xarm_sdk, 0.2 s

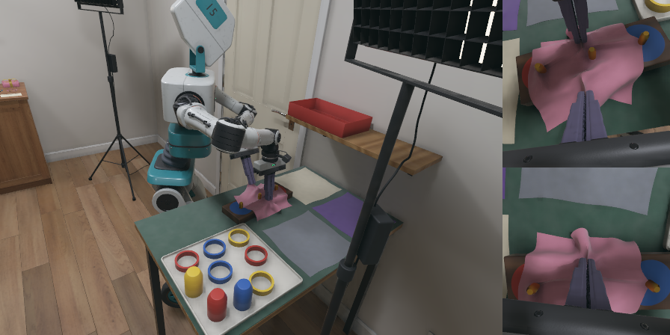R 376 -317 55, 6 -11 -99, -88 -48 0, 2. L 317 -202 57, 27 -48 -83, -88 -48 0, 2. Base. Camera 153 -1280 723, 13 87 -48, 99 -10 8
right.set_servo_cartesian([376.2, -317.2, 55.3, 179.9, -7.2, -61.3])
right.set_gripper_position(12)
left.set_servo_cartesian([316.9, -201.9, 57.1, -179.8, -33.5, -61.4])
left.set_gripper_position(12)
base.move(0.0, 0.0, 0.0)

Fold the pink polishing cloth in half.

right.set_servo_cartesian([375.9, -318.5, 56.2, 180.1, 1.4, -61.3])
right.set_gripper_position(2)
left.set_servo_cartesian([328.1, -211.0, 72.6, -179.8, -34.5, -61.4])
left.set_gripper_position(0)
base.move(-0.2, 0.0, 0.0)
